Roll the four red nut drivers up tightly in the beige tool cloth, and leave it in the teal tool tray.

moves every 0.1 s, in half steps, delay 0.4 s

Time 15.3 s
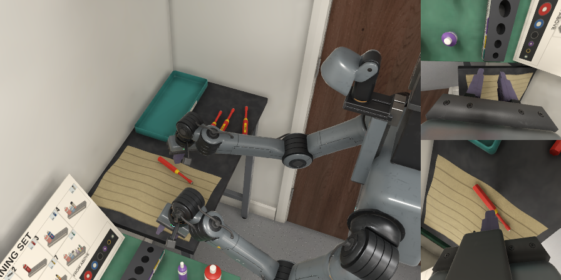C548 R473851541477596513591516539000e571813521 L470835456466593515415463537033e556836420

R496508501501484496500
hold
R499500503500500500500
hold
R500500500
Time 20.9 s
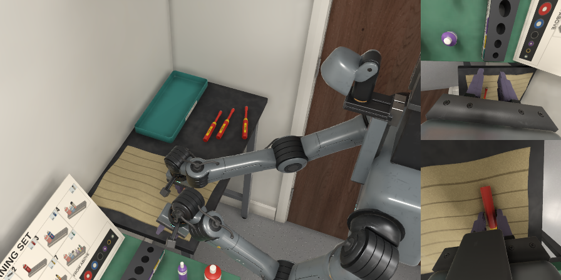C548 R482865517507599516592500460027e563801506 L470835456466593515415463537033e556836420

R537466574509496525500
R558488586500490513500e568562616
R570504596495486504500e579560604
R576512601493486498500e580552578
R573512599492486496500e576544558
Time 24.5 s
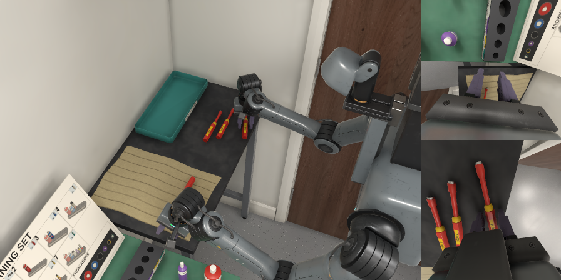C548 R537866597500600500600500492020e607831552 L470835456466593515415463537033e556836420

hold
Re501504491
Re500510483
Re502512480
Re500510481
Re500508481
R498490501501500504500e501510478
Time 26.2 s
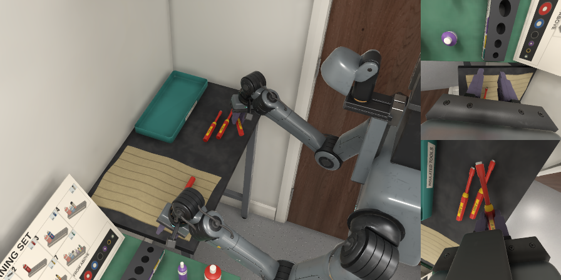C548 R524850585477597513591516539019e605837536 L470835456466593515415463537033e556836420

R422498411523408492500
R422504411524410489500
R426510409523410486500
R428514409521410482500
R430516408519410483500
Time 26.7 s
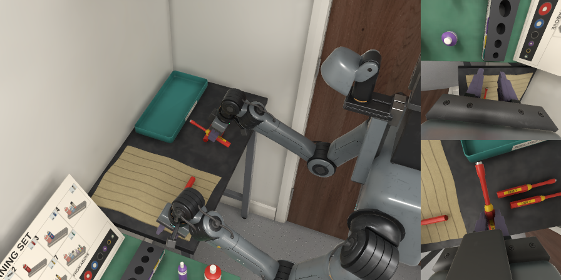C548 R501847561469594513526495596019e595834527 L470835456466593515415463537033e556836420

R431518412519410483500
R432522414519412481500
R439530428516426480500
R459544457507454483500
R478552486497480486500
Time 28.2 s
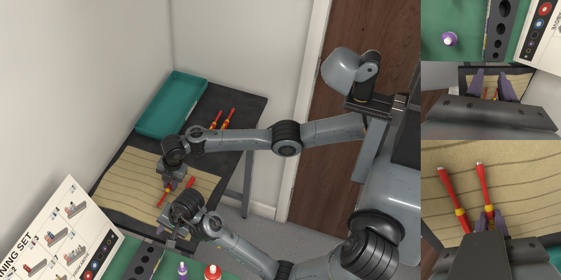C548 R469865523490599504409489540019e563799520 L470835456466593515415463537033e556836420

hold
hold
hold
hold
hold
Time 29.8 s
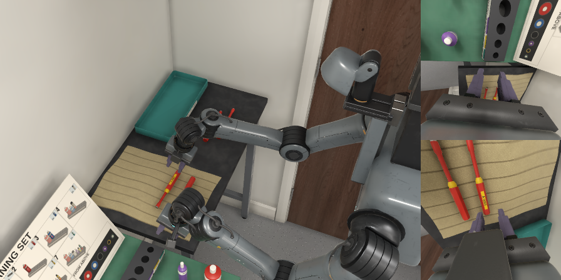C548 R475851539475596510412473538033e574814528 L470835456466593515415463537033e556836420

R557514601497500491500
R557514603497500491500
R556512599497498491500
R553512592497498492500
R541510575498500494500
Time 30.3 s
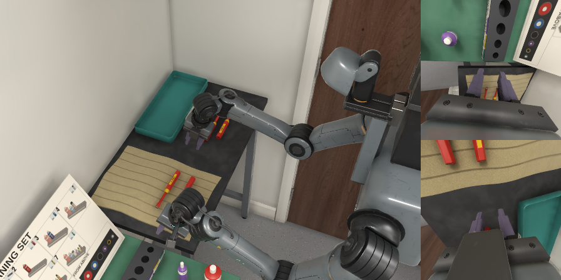C548 R491854568482598507409480538033e579818536 L470835456466593515415463537033e556836420

R529506551500500494500
R516502528
R506502511
R501502502500500500500
hold
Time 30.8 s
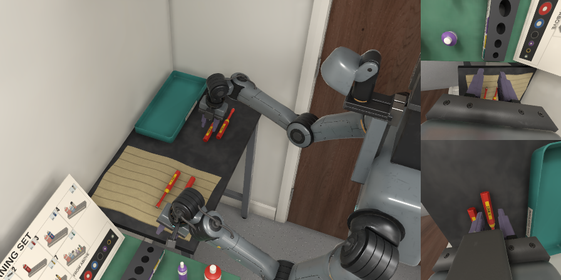C548 R504857590488599504408488537033e582815547 L470835456466593515415463537033e556836420

hold
R499520498497500492500
R501538497493500486500
R502536499493500486500
R500526500496500489500
R500516500
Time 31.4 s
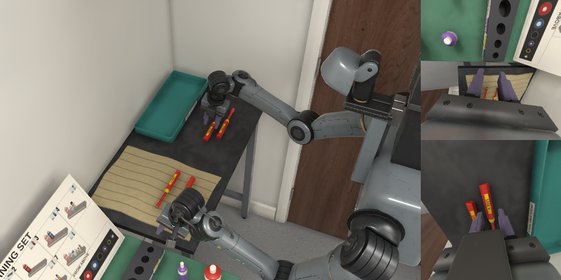C548 R504858591489599504408489537033e582814548 L470835456466593515415463537033e556836420

R499506498499500498500
hold
hold
R500500500500500500467
R500500500
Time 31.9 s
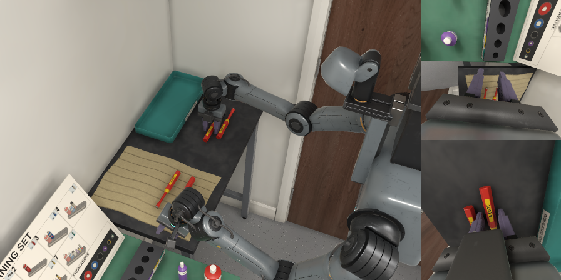C548 R505866591500600500407500537033e580808552 L470835456466593515415463537033e556836420

hold
hold
hold
hold
hold
hold
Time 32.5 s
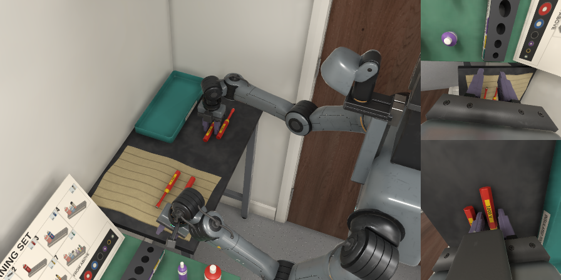C548 R504866591500600500407500537024e580808552 L470835456466593515415463537033e556836420

R496476501506500511500
R493450498510500522500
R484444474510500524500
R474450445510500522500
R463468413505500513500
R458490392
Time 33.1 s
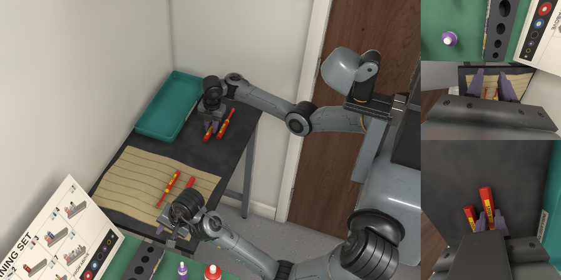C548 R504862591494600503407493537019e582813549 L470835456466593515415463537033e556836420

R456500386500502500500
R458502386
R458502386
R455500384
R455498384498502501500
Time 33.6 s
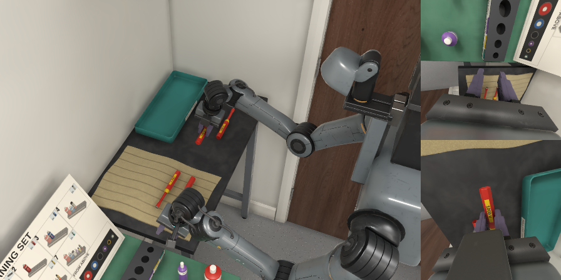C548 R495853570481598508409480537019e580820533 L470835456466593515415463537033e556836420

R457500384
R458502386
R458500387
R456500388
R459508396497502499500
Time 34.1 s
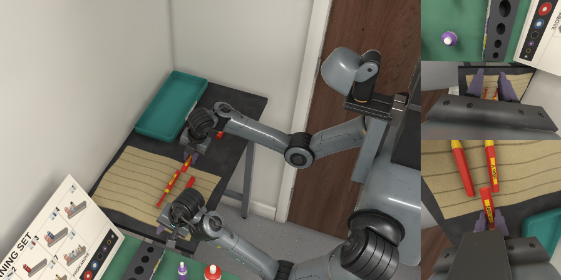C548 R483853538481598508410480538019e575818523 L470835456466593515415463537033e556836420

R470528432496502495500
R481548469494500489500
R489548493494500489500
R494536502497500491500
R498522501
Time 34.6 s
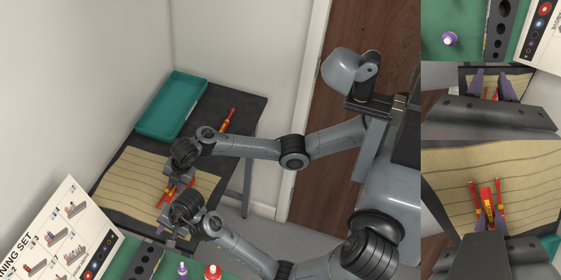C548 R472855508483598507410481539019e567807515 L470835456466593515415463537033e556836420

R498506501
hold
hold
hold
hold
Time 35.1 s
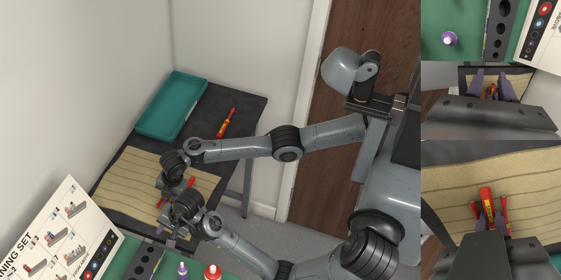C548 R469865506491599504409490540019e562798514 L470835456466593515415463537033e556836420

R500500500500500500510
R500500500500500500508
hold
hold
hold
hold
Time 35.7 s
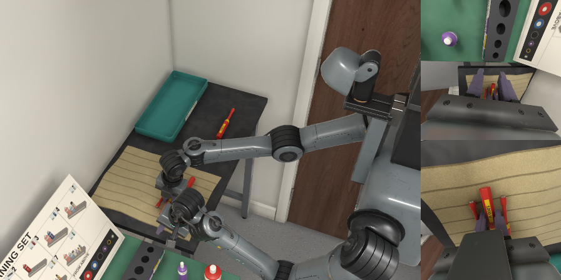C548 R469865506490599504409489540019e562798514 L470835456466593515415463537033e556836420

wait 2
R501474502500500500506
R503450508501500504500
R507444532505500515500
R517446554511500526500
R533462575510500524500
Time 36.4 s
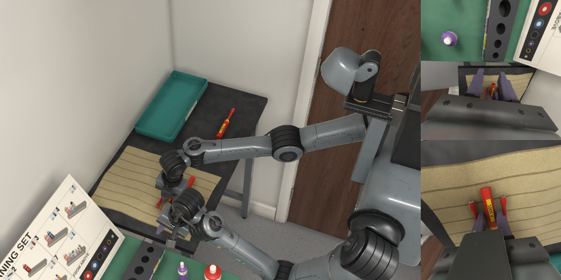C548 R469864506491599504409490540027e562798514 L470835456466593515415463537033e556836420

R547484592
R552500600
R555506602499498496500
R556510599498498494500
R557512601497500492500
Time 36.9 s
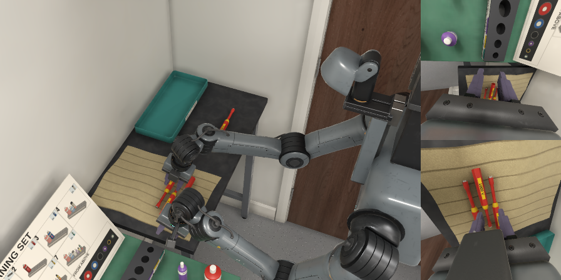C548 R475851520474596511412472538033e574816521 L470835456466593515415463537033e556836420

R557512601499500492500e510506516
R556510599499498492500
R556510599497498492500
R558510598497500492500
R558510598498500494500
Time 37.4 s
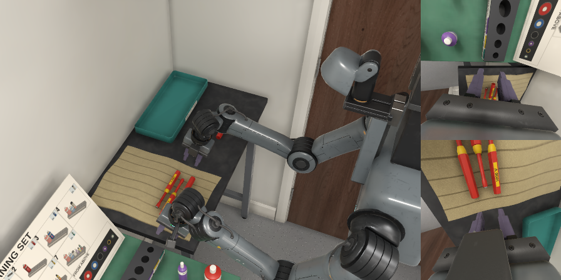C548 R490853548478597509411477538033e580822525 L470835456466593515415463537033e556836420

R556510599498498494500
R552510594497498492500
R550506588500500494500
R539506569501500496500
R527506546499500496500
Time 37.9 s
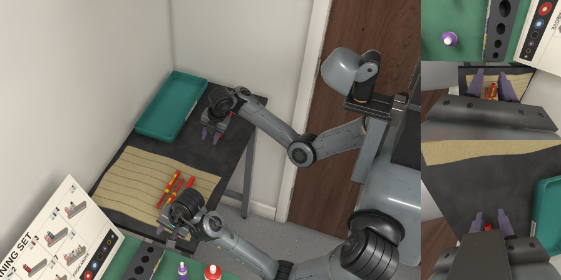C548 R506856575484599506409483537033e583823532 L470835456466593515415463537033e556836420

R515502524
hold
hold
hold
hold
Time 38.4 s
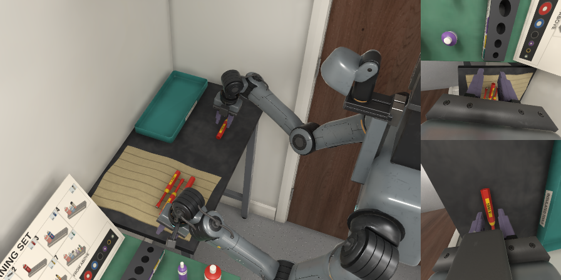C548 R517857594489599504408488537033e585821542 L470835456466593515415463537033e556836420

R498520501497500492500
R500538500495500485500
R503536501495500485500
R502528499496500489500
R499516498
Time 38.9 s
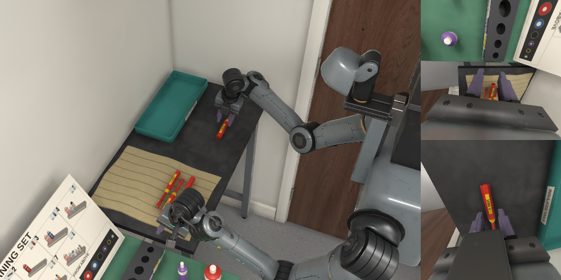C548 R517858595489599504408489537033e585820543 L470835456466593515415463537033e556836420

R500506500499500498500
R500500500
hold
hold
hold
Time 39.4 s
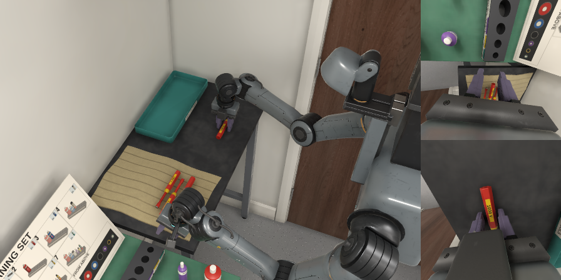C548 R517866595500600500407500537033e585817548 L470835456466593515415463537033e556836420

R500500500500500500467
hold
hold
hold
hold
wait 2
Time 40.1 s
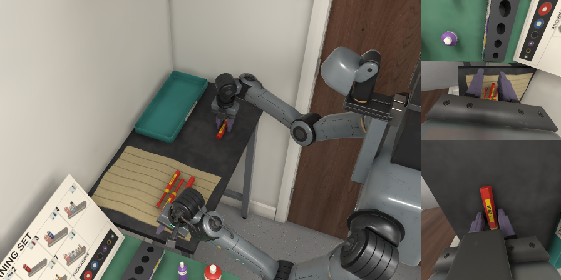C548 R517865595500600500407500537033e585817548 L470835456466593515415463537033e556836420

hold
R496474501504500511500
R490448497511500524500
R482444468511500526500
R474452431509500520500
R463472401504502511500
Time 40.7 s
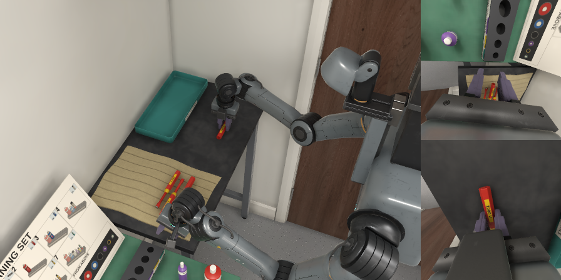C548 R517863595496600501407496537019e585818546 L470835456466593515415463537033e556836420

R460492385
R459500379
R459502377500500500500
R456502375
R456500375
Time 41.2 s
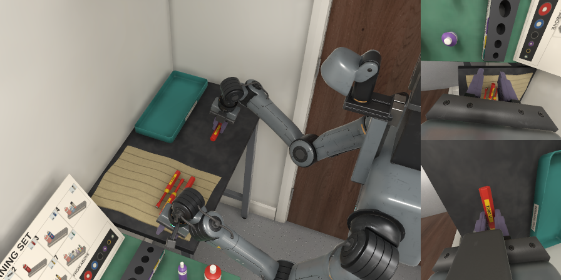C548 R509853574481598508410479537019e583825527 L470835456466593515415463537033e556836420

R459500377498502501500
R459502379
R459502377
R459500377
R457500377
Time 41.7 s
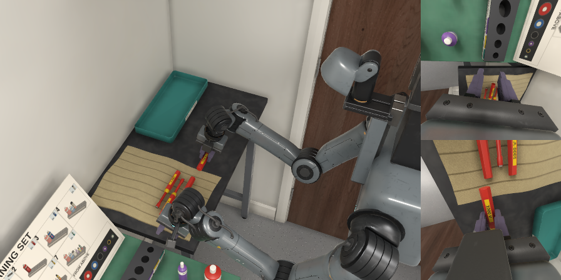C548 R497853540481598509410479538019e583827515 L470835456466593515415463537033e556836420

R460506387497502499500
R470528420493502487500
R480548456490500476500
R488550485488500477500e458446508
R496540499490500482500
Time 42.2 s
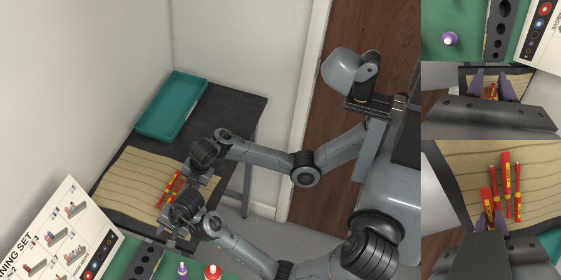C548 R486854506482598508410480539019e578821509 L470835456466593515415463537033e556836420

R501522502494500489500
hold
hold
hold
R498500501500498500510
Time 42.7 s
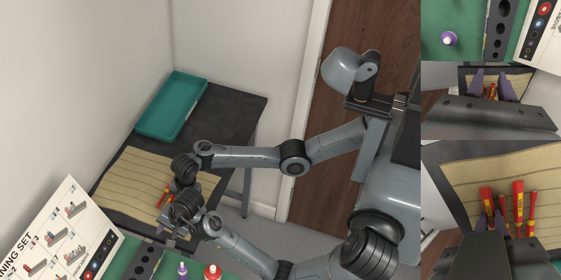C548 R483865501500600500408500540019e568810511 L470835456466593515415463537033e556836420

R500500500500500500508
hold
R500500500
hold
hold
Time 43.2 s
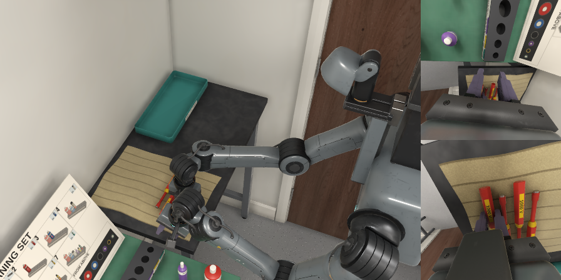C548 R483865500500600500408500540019e568810511 L470835456466593515415463537033e556836420

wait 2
Re503506497
Re510514492
Re513520489
Re513520489
Re514518491
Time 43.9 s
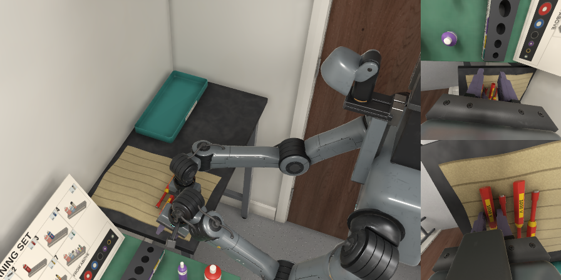C548 R483865500500600500408500540027e569810511 L470835456466593515415463537033e556836420

hold
Re508510493
hold
Re506508494
R501494502500500500507 L501500502
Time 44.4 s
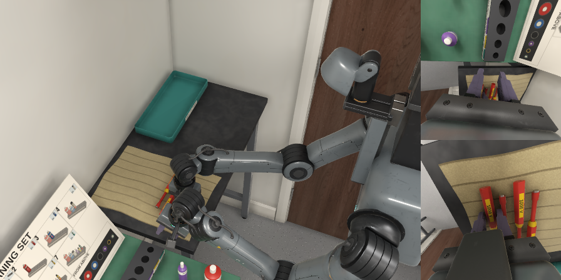C548 R483865500500600500408500540027e572814508 L470835456466593515415463537033e556836420

R503472503 L506502511499500498500
R509452514503500503500 L512508523498500494500
R530456543505500509500 L523526543497500491500
R554472570507500514500 L534546560494500489500
R569482582508500516500e576572541 L543556570493500487500
